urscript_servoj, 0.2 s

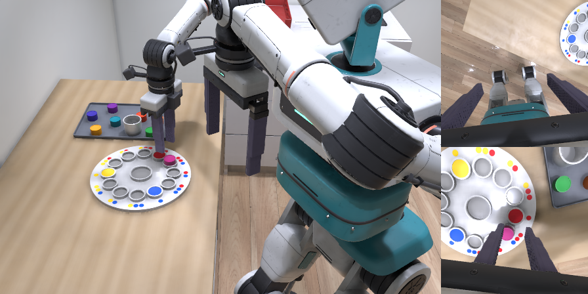R joints 31 105 -41 133 -87 75 -91, 281 -400 67, 0 0 -100, -82 -57 0, 42. L joints 121 8 -80 98 -57 99 -85, 304 -30 302, 0 0 -100, 0 -100 0, 128. Torso joints 314. Base. Camera 660 530 790, -41 -69 -59, -87 50 2
servoj([0.5381, 1.8254, -0.7111, 2.3184, -1.5149, 1.3086, -1.5870]) # right
rq_move(171) # right
servoj([2.1186, 0.1422, -1.3920, 1.7026, -0.9921, 1.7246, -1.4830]) # left
rq_move(0) # left
set_torso([0.314])
set_base([0.000, 0.000, 0.0000])

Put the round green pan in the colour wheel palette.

servoj([0.5866, 1.9377, -0.8104, 2.2129, -1.4332, 1.2427, -1.8031]) # right
servoj([2.1191, 0.1415, -1.3917, 1.7013, -0.9920, 1.7254, -1.4834]) # left
set_base([0.000, 0.000, -0.0005])
